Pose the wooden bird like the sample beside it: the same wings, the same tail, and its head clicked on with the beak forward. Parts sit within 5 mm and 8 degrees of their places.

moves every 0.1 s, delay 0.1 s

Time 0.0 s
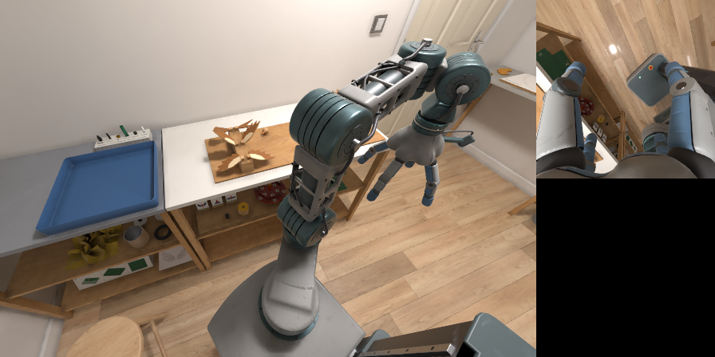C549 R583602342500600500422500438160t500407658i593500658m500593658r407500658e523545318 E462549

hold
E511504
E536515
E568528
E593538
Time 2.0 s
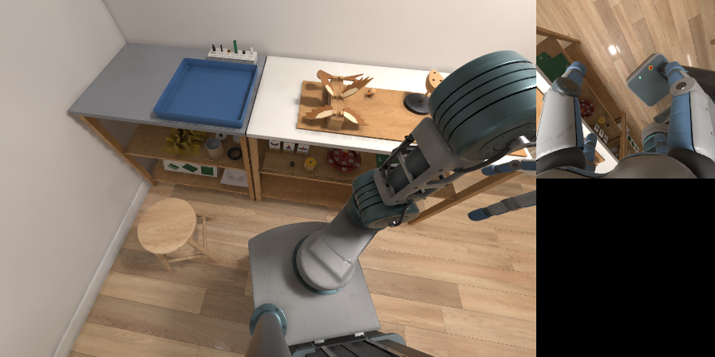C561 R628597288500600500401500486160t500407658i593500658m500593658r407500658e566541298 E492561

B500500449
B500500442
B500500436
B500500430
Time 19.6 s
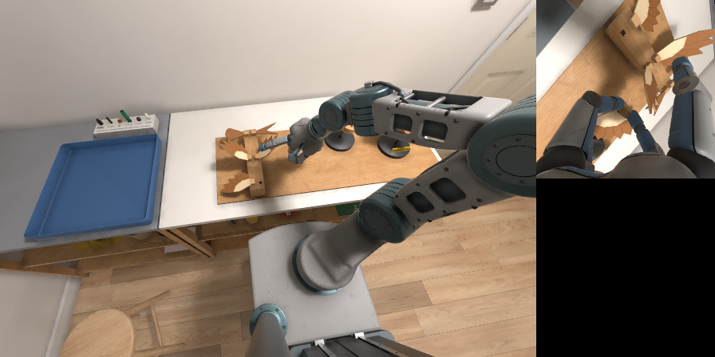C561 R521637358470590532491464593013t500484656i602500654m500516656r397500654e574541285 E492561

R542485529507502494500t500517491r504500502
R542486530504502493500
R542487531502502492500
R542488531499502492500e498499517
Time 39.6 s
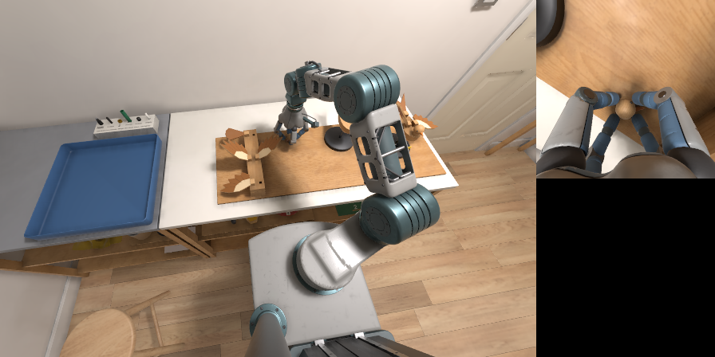C561 R523670397500600500400500492032t500475658i525500658m500526658r474500658e549570340 E492561

Rt500510495i482500492m500483492r517500492
Rt500516492i474500487m500474487r526500487
Rr524500487
Rm500477488
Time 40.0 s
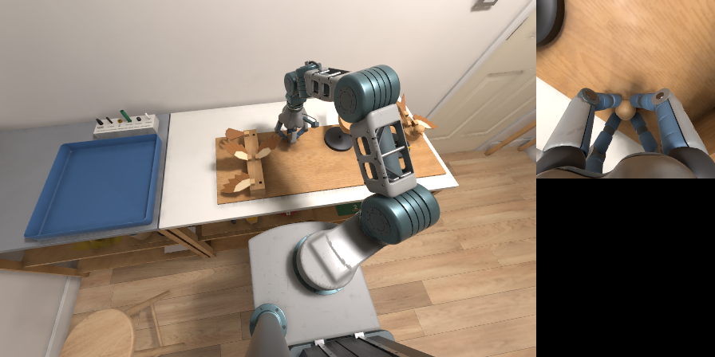C561 R523670397500600500400500492027t500477657i523500657m500524657r477500657e549570340 E492561

hold
hold
R502496500500499500500
R504488499500497500500
R513478498500493500500
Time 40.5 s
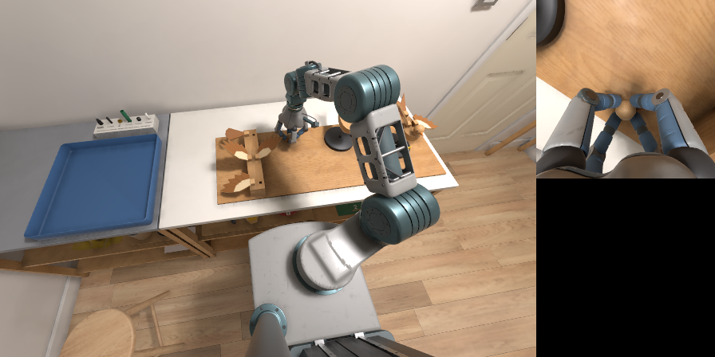C561 R523670397500600500400500492027t500478656i523500657m500523657r477500657e549570340 E492561

R524469497500487500500e518487483
R535465495500484500500
R540464494500483500500
R541465494500483499500
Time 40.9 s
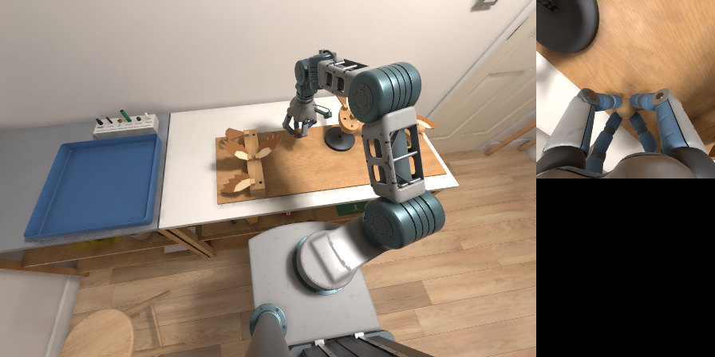C561 R532658396500600500403500476025t500479656i523500657m500523657r478500656e555564334 E492561

R543467493499483499500
R544468493499484500500
R545469494500483500500
R545470494500483500500t500512495i476500487m500476487r522500489
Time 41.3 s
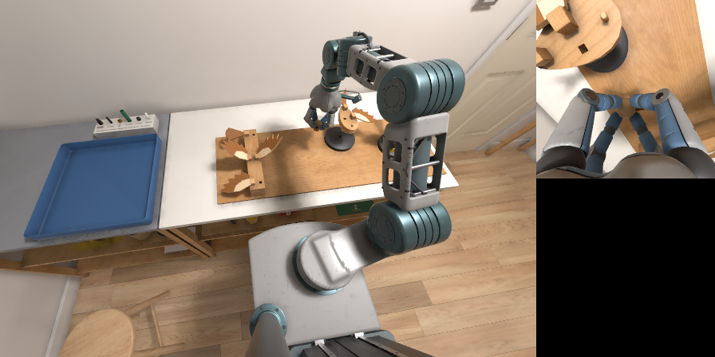C561 R550644393500600500412500453025t500479656i523500657m500523657r478500656e565557326 E492561

R546472493500482499500
R545477494499482499500
R542484494499482500500
R533494495500484500500
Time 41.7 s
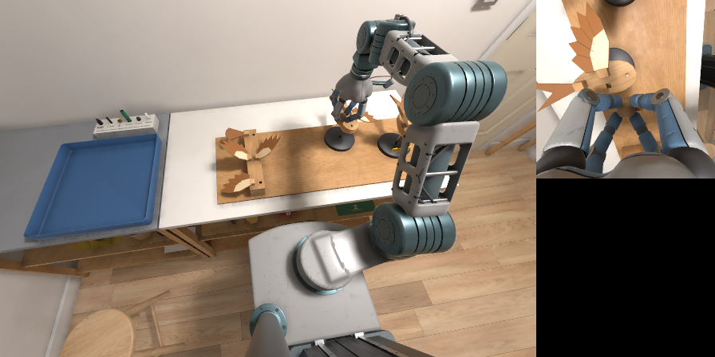C561 R568632391500600500426500432025t500479656i523500657m500523657r478500657e573554320 E492561

R521505497500488500500e509504497
R510509498500493499500e504506499
R503506500
hold
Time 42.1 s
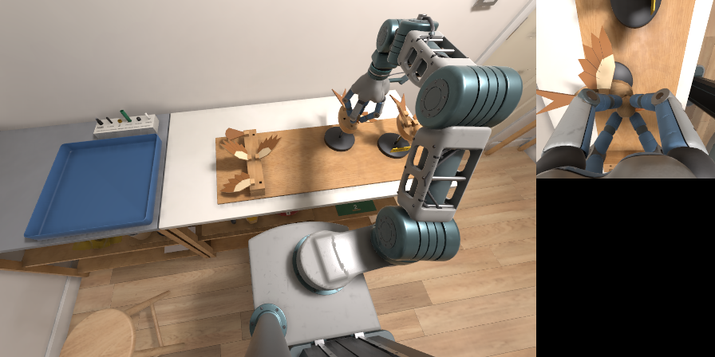C561 R578633389500600500439500420025t500479656i523500657m500523657r478500657e577555318 E492561

hold
R500500500502500500500
R500499499505500500500
R500499498506500500500
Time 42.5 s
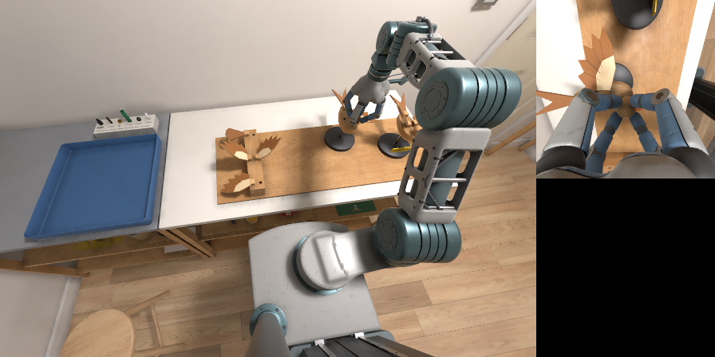C561 R579633389500600501440501420025t500479656i523500657m500523657r478500657e577555317 E492561

R499499498507500500500
R499499499507500501500t500511495i475501486m501476487r522501488
R500499498507500501500
R500499499506500500500
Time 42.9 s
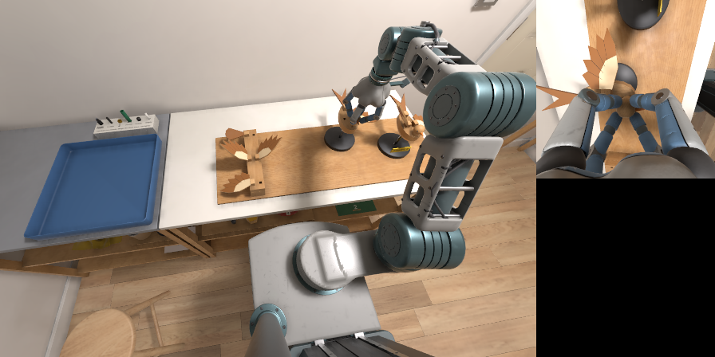C561 R579633389500599510440508421025t500479656i523500657m500523657r478500657e577553312 E492561

R500499499505500500500
R500500500
R501502500502500500500
R500504500
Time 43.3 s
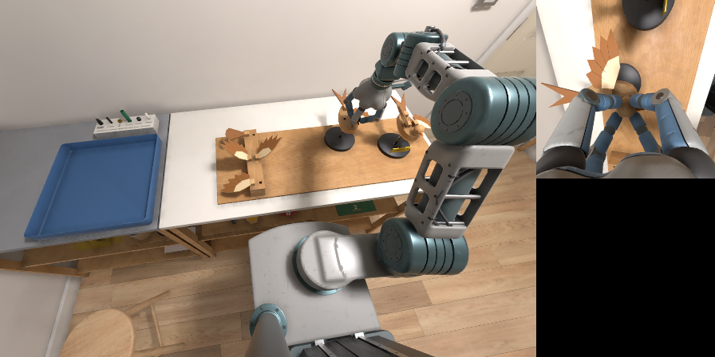C561 R579633389500598517440514421025t500479656i523500657m500523657r478500657e578551307 E492561

R499505500i475501486m501476487r521501489
R500506500
R500507500
Ri475501486m501476487r522501489
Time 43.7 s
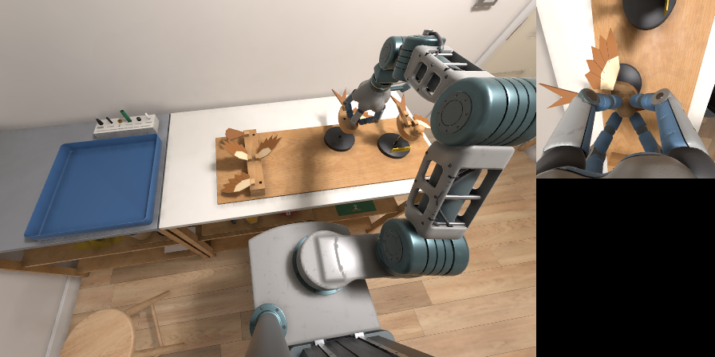C561 R579635389500598518440514421025t500479656i522500657m500523657r478500657e578552307 E492561

R500502500i475501486m501476487r522501489
Ri475501486m501476487r522501489
Ri475501486m501476487r522501488
Ri475501486m501476487r522501488
R500503500i475501486m501476487r522501489
R500506500i475501486m501476487r522501489
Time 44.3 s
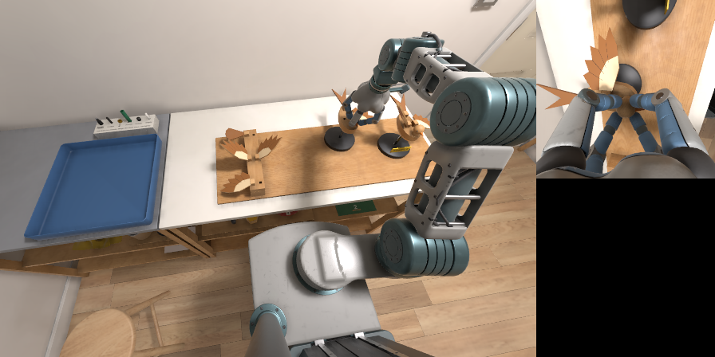C561 R579636389500598518440514421025t500479656i522500657m500523657r478500657e578552308 E492561

R500509500i475501486m501476487r522501489
R500510500i475501486m501476487r522501488
R500510500i475501486m501477487r522501488
R500510500i475501486m501476487r522501488
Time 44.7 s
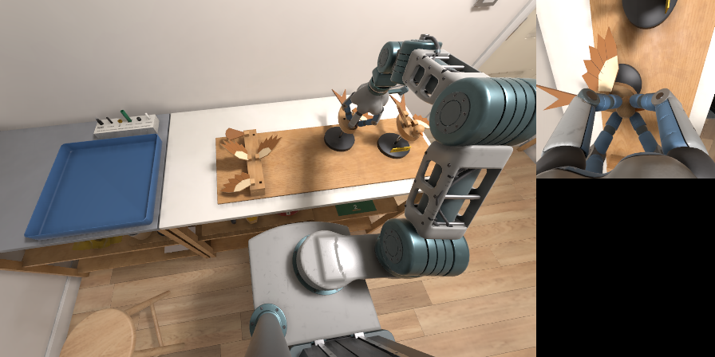C561 R579637389500598519440515421025t500479656i522500657m500523657r478500657e578552308 E492561

R500506500i475501486m501477487r522502488
R500503500i475501486m501477487r521502488
R500502500i475501486m502477487r521502488
Ri475502486m502477488r521502489
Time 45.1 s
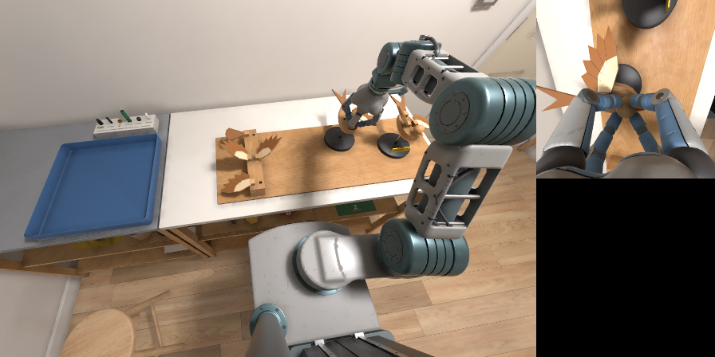C561 R579638389500598518440515421025t500479656i522500657m500523657r478500657e578552308 E492561

Ri475502486m502477488r521502489
Rt500510496i475502486m502477488r521502489
Ri475502486m502477488r521502489
Ri475502486m502477488r521502489
R500500500t500511495i475502486m502477487r521502489
R500498500i475502486m502477487r521502489
Ri475502486m502477488r521502489
Ri475502486m502477488r521502489
Ri475502485m502477487r521502489
Ri475502485m502476487r521502489
Ri475502485m502476487r521502489
Rt500505498i487501494m501488495r511501495
Rt500501500i500500501m500501500r499500500
Rt500498500i502500500m500502500r498500500
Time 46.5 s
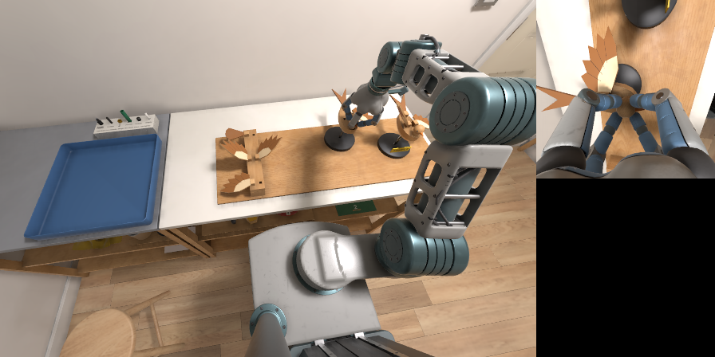C561 R579637389500598518440514421026t500478656i523500657m500523657r478500657e578552308 E492561

Rt500496500i504500500m500504500r496500500
Rt500495500i504500499r496500500
Rm500503500
Rt500497500i503500500r497500500
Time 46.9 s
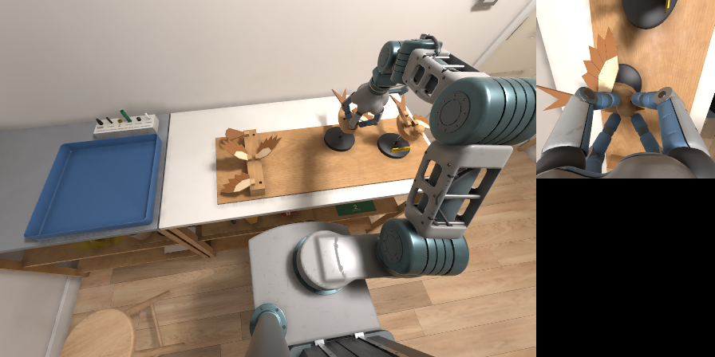C561 R579637389500598518440514421034t500474657i527500657m500527657r474500657e578552308 E492561

Rt500498500m500502500r497500500
Rt500498500
Rt500498501i501500500r498500501
R500495500
R500486500
R496479499
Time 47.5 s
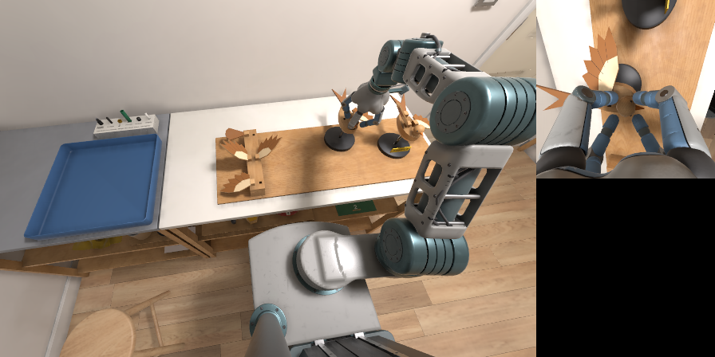C561 R579636389500598518440514421040t500470657i529500657m500529657r470500658e578552308 E492561

R489476498
R479481496
R467490493
R463498492
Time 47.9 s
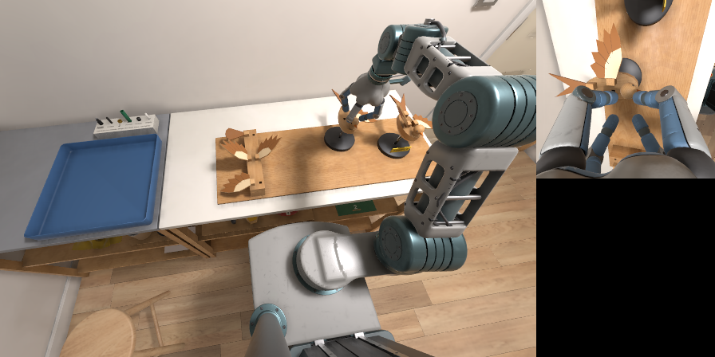C561 R574628388500598518440515421040t500470658i530500657m500529657r470500658e576549305 E492561

R469501493
R481500496
R492500498
hold
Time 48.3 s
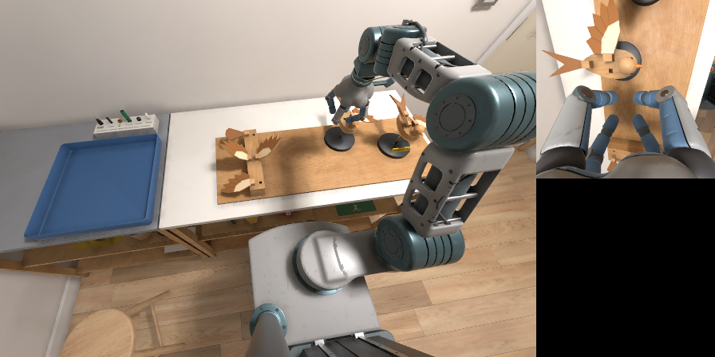C561 R562627385500598518440515421040t500470658i530500657m500529657r470500658e572548303 E492561

hold
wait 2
Rt500497501i505500502m500504501r495500501
Rt500482505i524500505m500519505r480500504
Rt500460505i558500502m500541505r446500502
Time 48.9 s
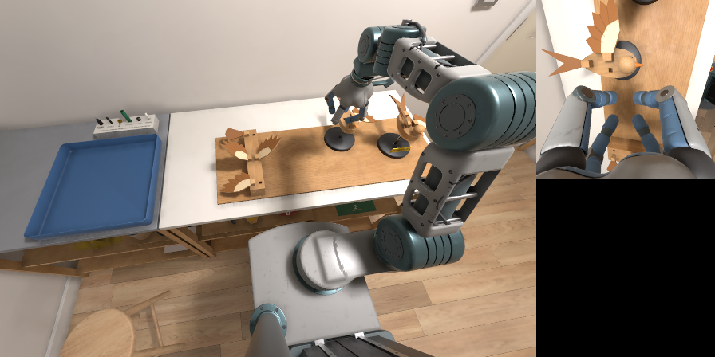C561 R562627385500598518440514421041t500470658i530500657m500530657r469500658e572548303 E492561

Rt500446500i580500486m500553501r425500489
Rt500457496m500547496r432500482
Rt500474494m500530494
Ri515500491r481500488
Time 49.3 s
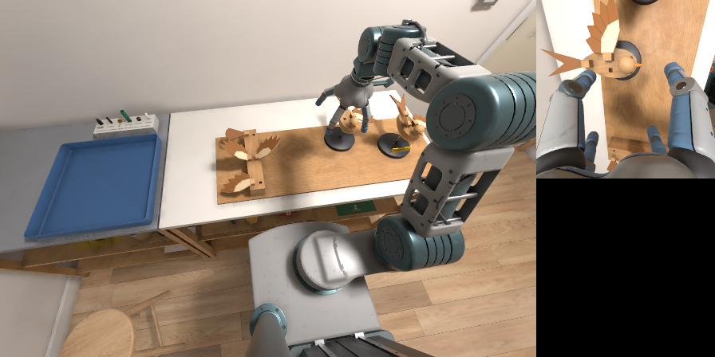C561 R562627385500598518440514421143t500417661i602500654m500579662r401500655e572548303 E492561

Ri513500490r489500491
Rr491500492
R495498499501498500500t500512500m500488500
R487495497502495500500
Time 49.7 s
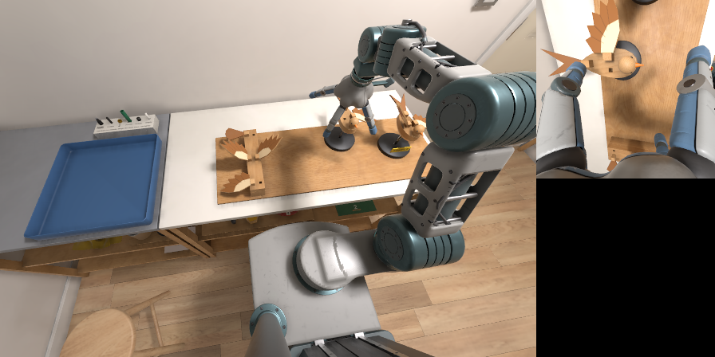C561 R562627385500598518440514421160t500407657i621500641m500593657r379500641e572548303 E492561

R474493493504492500500t500511500m500488500
R460494490505489500500t500511499m500490499
R450495488505488501500t500511500m500489500e490498487
R445497487504488502500t500511500m500489500e489500490
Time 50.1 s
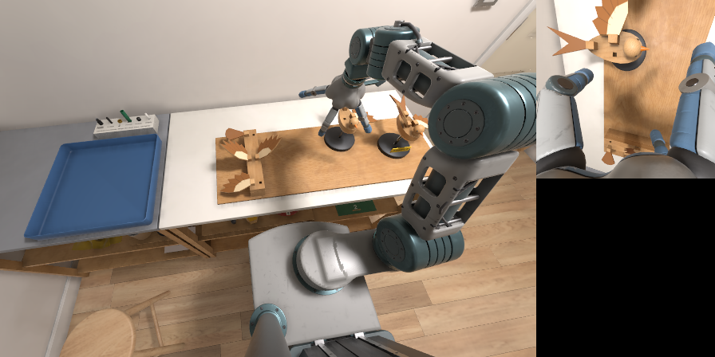C561 R552625383498597523448519416138t500422658i624500639m500579658r376500638e570546299 E492561

R445498487503489502500t500512500m500488500
R445499488502489502500t500512500m500489500
R445500488501488502500t500512500m500489500
R445501487499488502500t500512500m500488500
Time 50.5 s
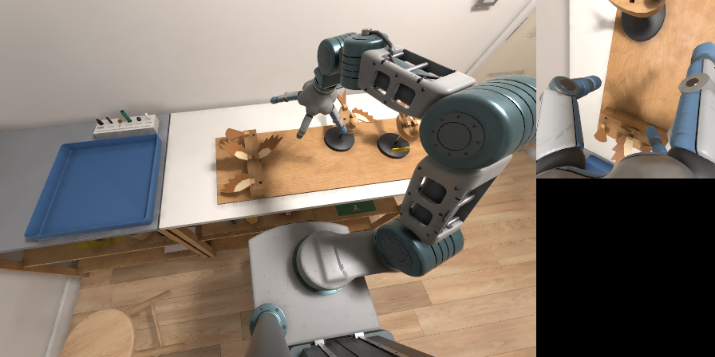C561 R532624378492596527461522411113t500435658i624500639m500567658r376500638e565546297 E492561

R445502488497489501500t500505500m500488500
R444503489496489500500t500505500m500495500
R445504489495489499500t500503500m500495500
R445505488494489497500t500505499m500494499r501500501e469512524
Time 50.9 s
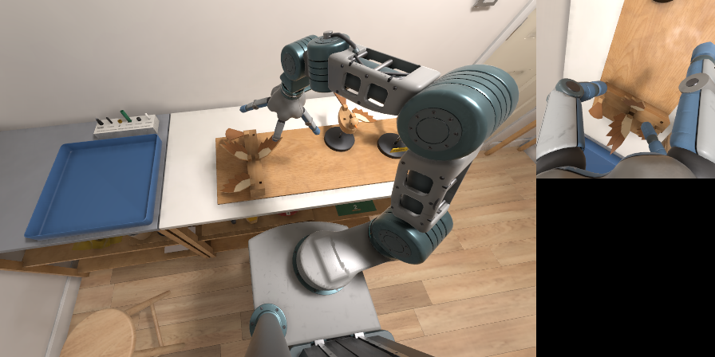C561 R506625372487597522477519404087t500447658i624500639m500553658r376500638e558547302 E492561

R445507488493489495500t500501500m500499500r500500501
R444510488491489493500m500499500
R447513490490489492500
R452517492490489491500
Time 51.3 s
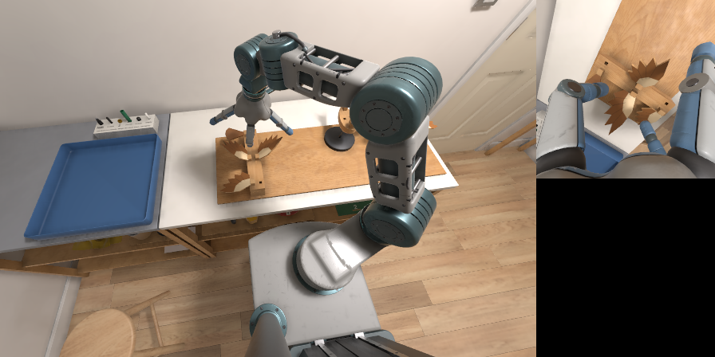C561 R483627367491599510494510401082t500450657i624500639m500550657r376500638e543552314 E492561

R464518493491490492500
R477517495492492493500
R490513498495496496500
hold
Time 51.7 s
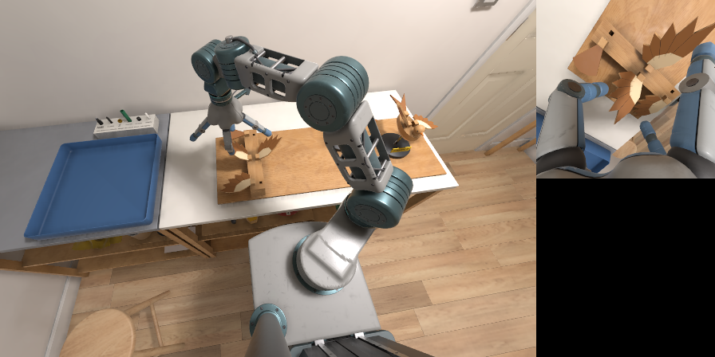C561 R468634363503600496508496400082t500449658i624500639m500550658r376500638e526559326 E492561

hold
R501500500
hold
R500502500
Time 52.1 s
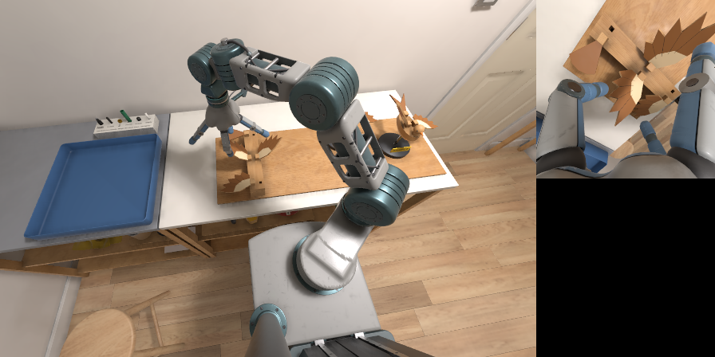C561 R467636363504600495509494401082t500449658i624500639m500550658r376500638e524560327 E492561

R500509500
R501518500
R501521500e497510501
R501518500
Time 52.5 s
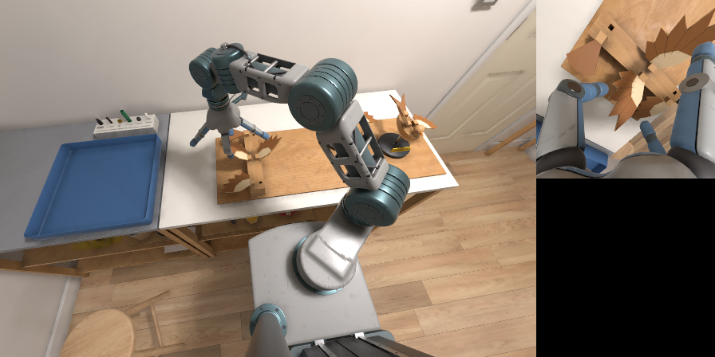C561 R467639363504600495509494401082t500449658i624500639m500550658r376500638e523561328 E492561

R501511500500499500500
hold
R500500500500500500500
hold
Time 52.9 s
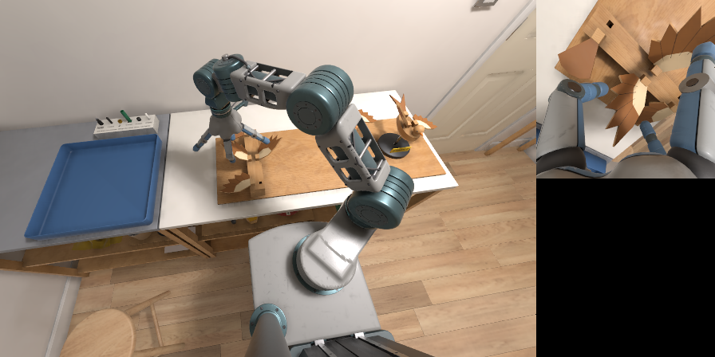C561 R468645363504600494510494401082t500449658i624500639m500550658r376500638e523564328 E492561

R500500500
Rt500512500m500488500
hold
Rt500512500m500488500
Rt500508500m500492500
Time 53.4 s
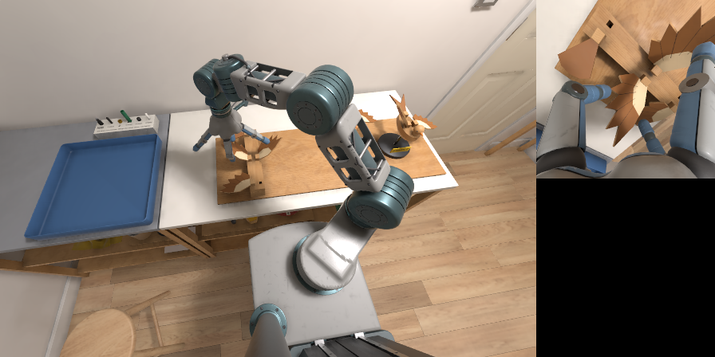C561 R467645363504600494510494401071t500455658i624500639m500546658r376500638e523564328 E492561

Rt500505498m500493498
Rt500510496i497500503m500485495r503500503
Rt500515494i493500506m500477491r507500506
Rt500515495i493500506m500477491r507500506
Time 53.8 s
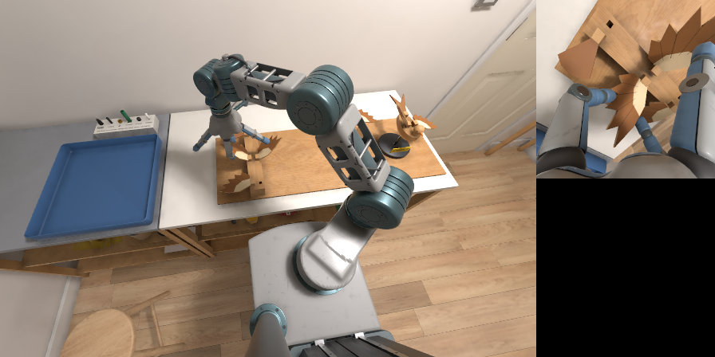C561 R467645363504600494510494401051t500465656i623500639m500535657r377500639e523564328 E492561

Ri493500506r507500506
Ri493500505r507500505
Ri493500505r507500505
Ri493500505r507500505
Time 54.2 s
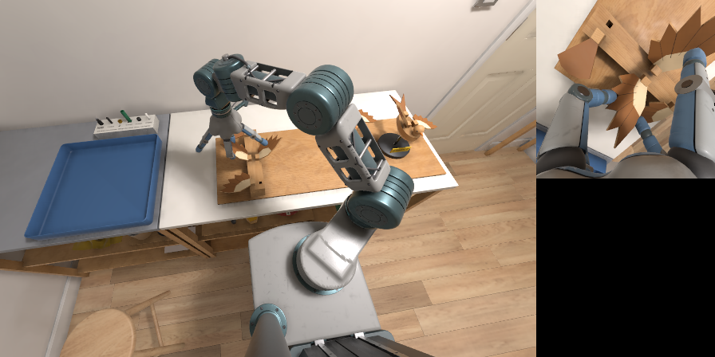C561 R467645363504600494509494401049t500467656i615500646m500535657r385500646e523564328 E492561

R500494500i493500505r507500505
R500485500i494500504r507500504
R501473501i498500501r503500502
R504463502
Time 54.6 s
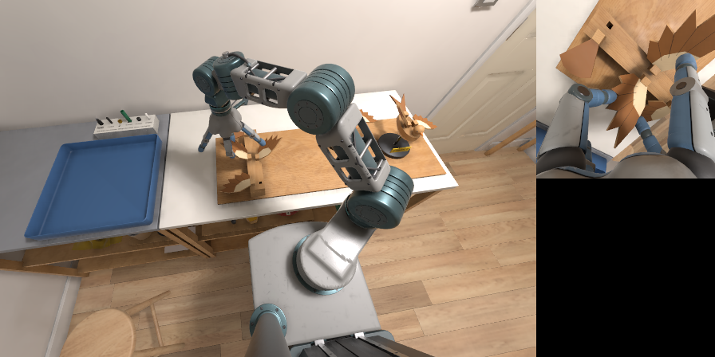C561 R468643363504600494509494401049t500467656i607500652m500535657r393500652e523563328 E492561

R511457504i500500499r502500501
R520455508t500513496i497500501r501500500
R531458512i495500503
R539463515i493500504r502500501
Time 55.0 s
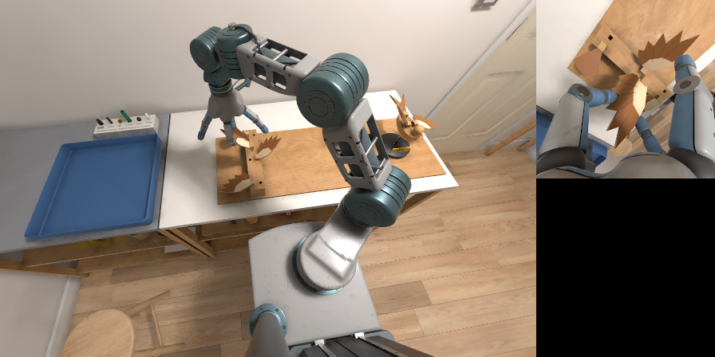C561 R472626365504600495510494401049t500467656i605500652m500535657r396500653e528557327 E492561

R545471517499500501500i494500503r504500502
R547477519i497500501r505500502
R549483520
R551487520i499500500r503500501
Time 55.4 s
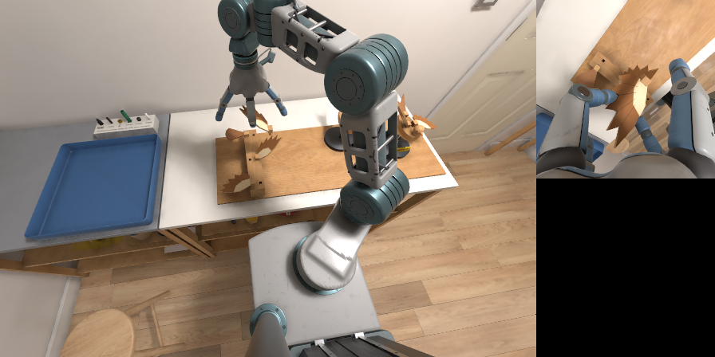C561 R489613372502600494510494401049t500467656i599500655m500535657r399500654e539550327 E492561

R553490520500501500500
R552493520
R552496521
R552498521500500500500
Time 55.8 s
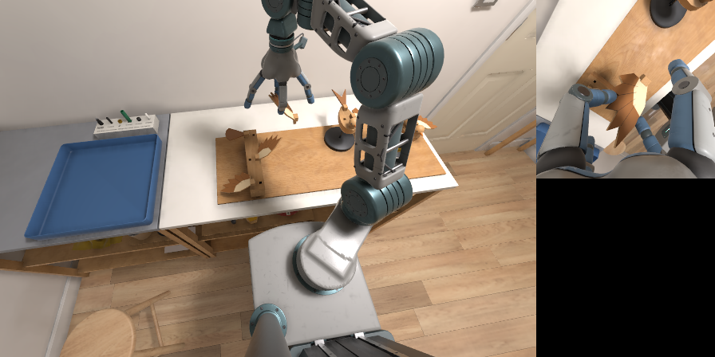C561 R511609380502600494509494401049t500467656i598500655m500535657r401500655e549547326 E492561

R553500521
R552503521
R552506521500500500500
R552508521
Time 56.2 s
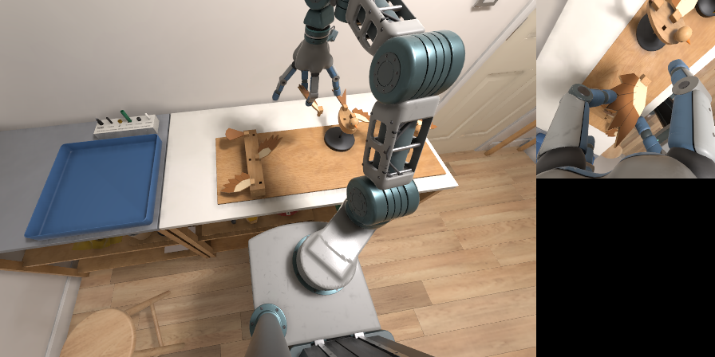C561 R532609389502600494509494401049t500467656i598500655m500535657r401500655e557549329 E492561

R550512520
R547517519500501501500
R538519515
R525520510
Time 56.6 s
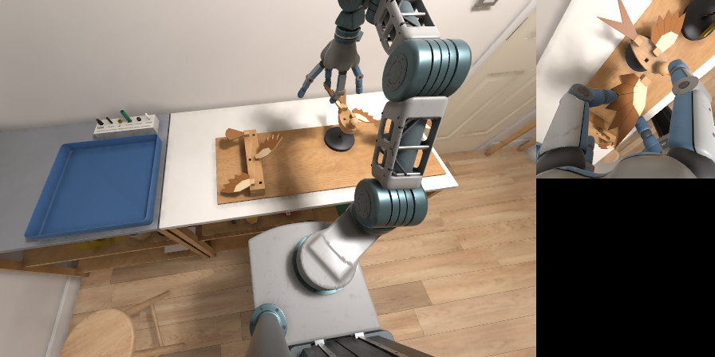C561 R553614397501600494509494401049t500467656i598500655m500535657r401500655e567554335 E492561

R512515505
R505507502
hold
R499500500
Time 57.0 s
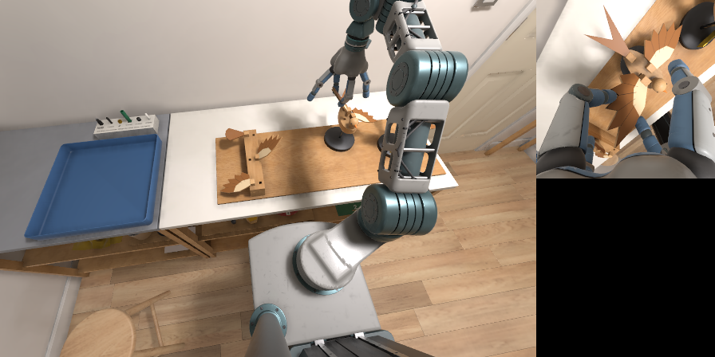C561 R560620400500600494509494401049t500467656i598500655m500535657r401500655e572560338 E492561

hold
hold
R499503500499500499500
R498506500498499499500
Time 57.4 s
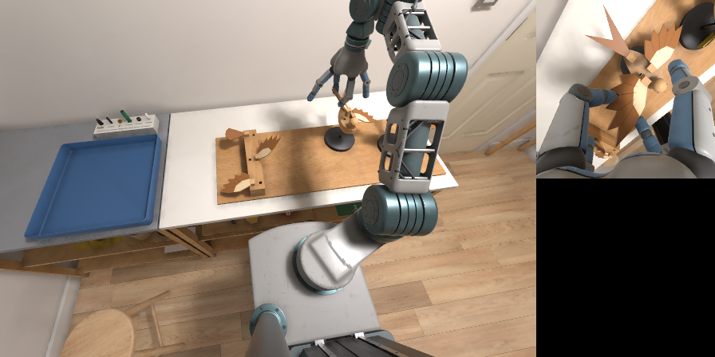C561 R560620400500600494509494401049t500467656i598500655m500535657r401500655e572560338 E492561

R498507501
R500506500
R500506500
R500507500
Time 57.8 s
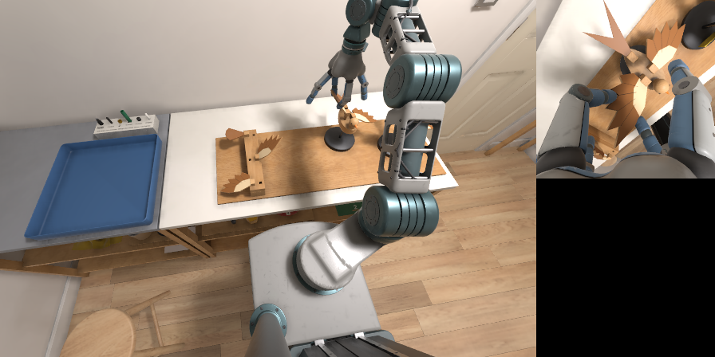C561 R560623400501600492510492401049t500467656i598500655m500535657r401500655e572562339 E492561

R499509500
R500510500
R502510500
R501509500
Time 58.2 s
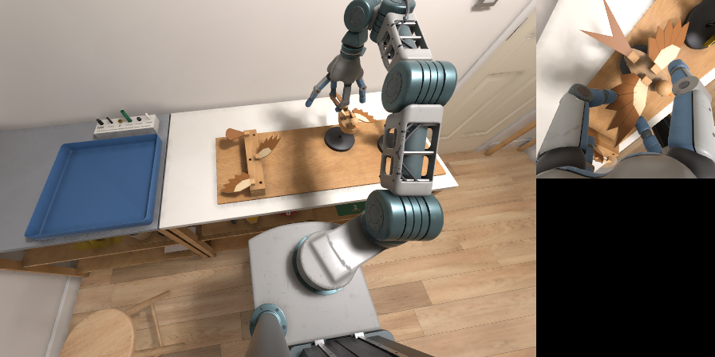C561 R560627400501600492510492401049t500467656i598500655m500535657r401500655e572566340 E492561

hold
R499501500
hold
hold
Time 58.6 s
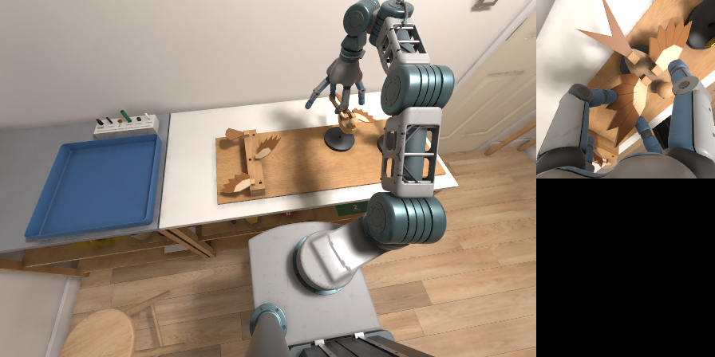C561 R560629400501600492510492401049t500467656i598500655m500535657r401500655e573568340 E492561

R500500500
Rt500507498m500488496
Rt500501500m500501500
Rt500498500m500502500
Rt500496500m500504500
Rt500488500i508500496m500510500r493500496
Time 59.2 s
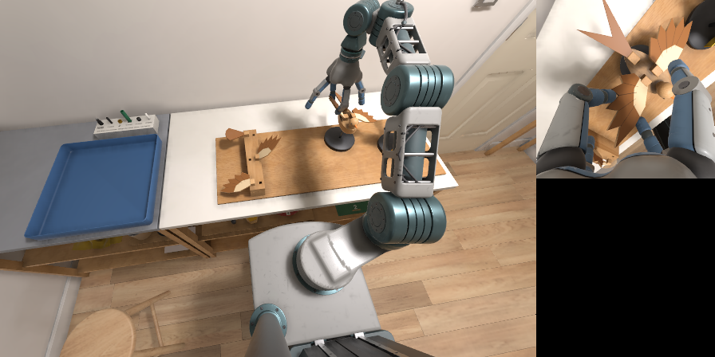C561 R560629400501600492510492401052t500466657i598500655m500537657r401500655e573568340 E492561

Rt500483500i517500490m500514500r484500491
Rt500488500i518500489m500511500r482500489
Ri517500488r486500491
Ri512500491r488500491
